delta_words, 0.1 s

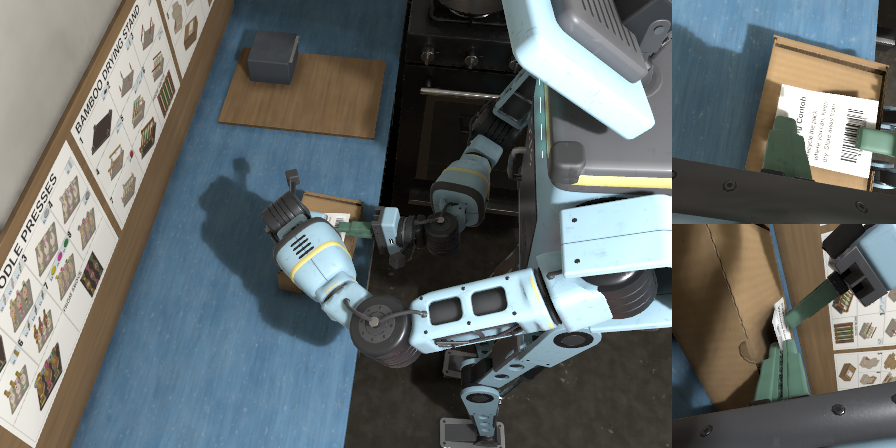R 2 1165 772, -95 21 22, -21 -98 4, 1. L -81 1165 782, 11 87 49, 98 0 -22, 0. Base. Camera 2048, -1 83 56, 100 1 0

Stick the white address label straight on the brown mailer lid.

R right 1 near 1 tipaway 0 open 14 L right 1 down 4 near 1 tipaway 0 open 1 B500500500
